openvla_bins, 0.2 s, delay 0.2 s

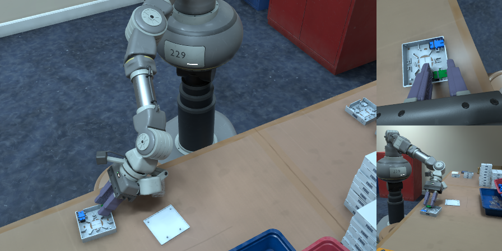R -216 203 1088, -61 71 34, -36 -64 68, 29. Camera 926, -1 -73 -69

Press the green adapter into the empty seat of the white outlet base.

128 128 128 128 128 128 51
